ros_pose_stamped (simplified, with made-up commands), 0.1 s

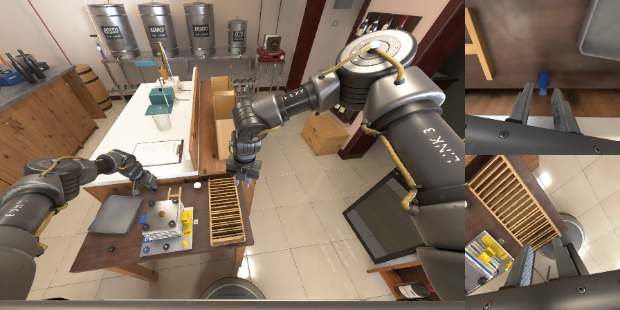R 465 -37 1121, 0 0 -100, -26 -97 0, 30. L 614 455 869, 19 -3 -98, 13 99 0, 28. Base. Head 0 46. Camera 131 0 1619, 70 0 -72, 0 -100 0
right_pose: {position: {x: 0.4645, y: -0.0368, z: 1.1213}, orientation: {x: 0.991, y: -0.131, z: -0.001, w: 0.000}}
right_gripper: {position: 0.0297}
left_pose: {position: {x: 0.6145, y: 0.4547, z: 0.8691}, orientation: {x: 0.062, y: 0.993, z: -0.009, w: 0.099}}
left_gripper: {position: 0.0280}
base: {forward: 0.0000, left: 0.0000, turn_left: 0.000}
head: {pan: 0.001, tilt: 0.800}

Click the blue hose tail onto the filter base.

left_pose: {position: {x: 0.6146, y: 0.4549, z: 0.8538}, orientation: {x: 0.062, y: 0.993, z: -0.008, w: 0.099}}
base: {forward: -0.0001, left: 0.0000, turn_left: 0.000}
head: {pan: 0.000, tilt: 0.800}
